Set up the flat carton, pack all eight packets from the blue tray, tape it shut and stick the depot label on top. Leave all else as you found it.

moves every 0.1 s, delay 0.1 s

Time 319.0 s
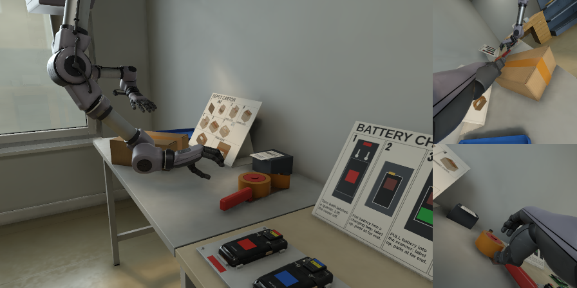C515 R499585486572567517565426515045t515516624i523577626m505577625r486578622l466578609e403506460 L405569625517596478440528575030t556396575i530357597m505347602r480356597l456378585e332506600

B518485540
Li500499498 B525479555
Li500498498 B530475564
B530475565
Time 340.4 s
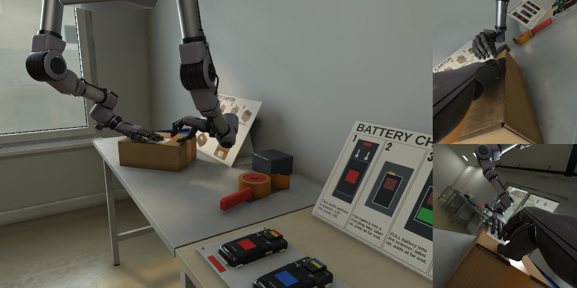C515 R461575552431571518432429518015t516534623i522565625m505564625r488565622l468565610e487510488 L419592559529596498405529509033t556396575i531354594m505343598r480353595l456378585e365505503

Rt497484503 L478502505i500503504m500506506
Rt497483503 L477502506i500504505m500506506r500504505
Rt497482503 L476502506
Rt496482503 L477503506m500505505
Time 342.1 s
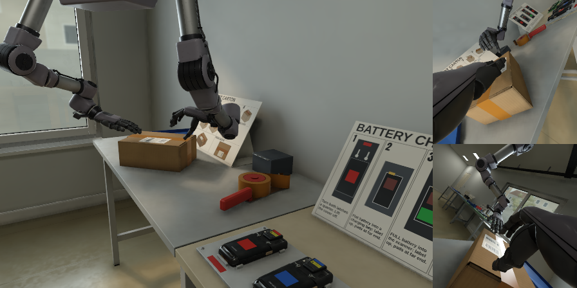C515 R463564548432571518431430518061t511498624i523573625m505574625r487574622l466574610e487509476 L396580561528596498404528508025t556396575i530360600m505353609r480358601l456378585e338498503

R517463462t503518501 L466464477m500495494
R517464463t502511500 L466465477i500499499m500496495
R515468466t501505500 L469467479
R509480478 L481479486m500498497
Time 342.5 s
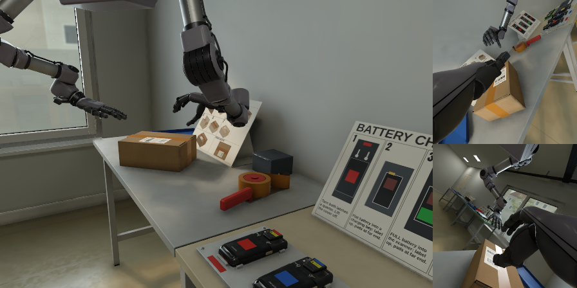C515 R470549534432571518431430518051t515512624i523579625m505579625r486579622l465580610e493502458 L383565553527596498404527508029t556396575i530357597m505347603r480356598l456378585e314480500

R503492492 Lm500498498
L501499499
R500500500
Lm500498497
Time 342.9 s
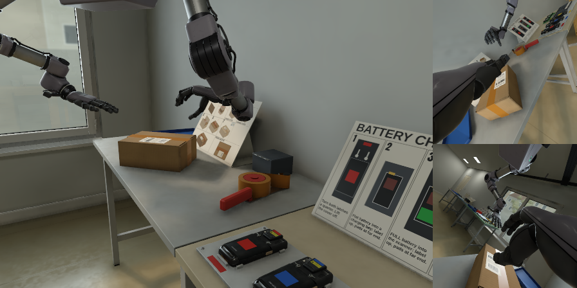C515 R472543528432571518431430518050t515514624i523579625m505579625r486579622l465580610e497498451 L378560549527596498404527508030t556396575i530357597m505346602r480356598l456378585e305470503

Lm500499498
R501500500 Lm500500499
Lm500501501
hold
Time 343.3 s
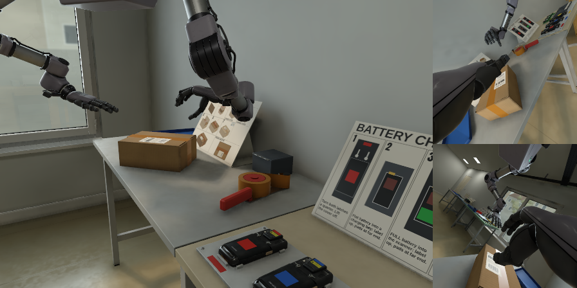C515 R472543528432571518432429518050t515514624i523579625m505579625r486579622l465580610e497498451 L378560549527596498404528508030t556396575i530357597m505345600r480356598l456378585e305470503

hold
hold
hold
hold
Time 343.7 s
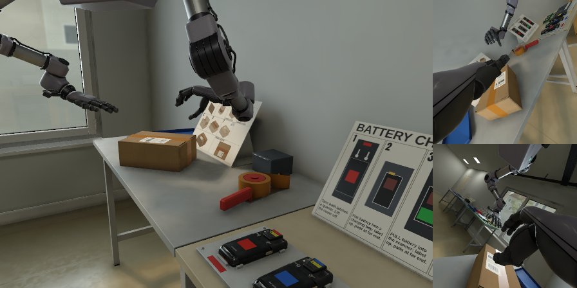C515 R472543528432571518432429518050t515514624i523579625m505579625r486579622l465580610e497498451 L378560549527596498404528508030t556396575i530357597m505346601r480356598l456378585e305470503

hold
hold
hold
hold
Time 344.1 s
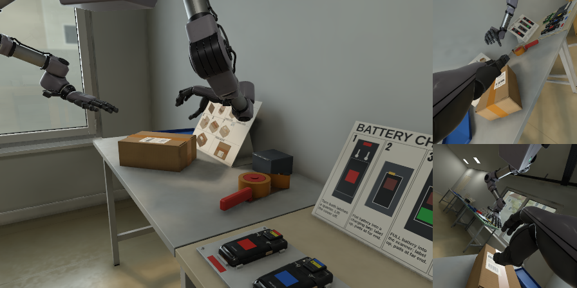C515 R472543528432571518432429518050t515514624i523579625m505579625r486579622l465580610e497498451 L378560549527596498404528508030t556396575i530357597m505346601r480356598l456378585e305470503

done
